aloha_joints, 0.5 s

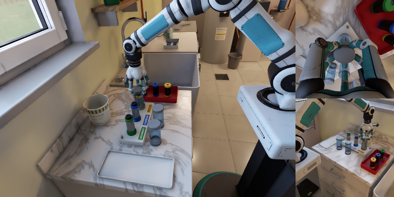R joints 19 38 85 0 57 170, 640 -196 154, 0 0 -100, -99 15 0, 50, tips 0 -33 146, 31 -11 146, 19 26 146, -19 27 146, -32 -10 146. Torso joints 846. Base. Camera 479 557 650, 12 -80 -59, -99 -9 -8
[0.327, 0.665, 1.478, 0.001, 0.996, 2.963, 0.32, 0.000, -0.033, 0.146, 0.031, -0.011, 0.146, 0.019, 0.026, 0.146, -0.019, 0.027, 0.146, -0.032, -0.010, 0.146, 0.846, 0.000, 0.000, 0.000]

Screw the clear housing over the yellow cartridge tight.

[0.327, 0.666, 1.473, 0.000, 1.000, 2.923, 0.34, 0.000, -0.036, 0.145, 0.032, -0.011, 0.146, 0.020, 0.028, 0.146, -0.021, 0.028, 0.145, -0.034, -0.010, 0.146, 0.846, 0.000, 0.000, 0.000]
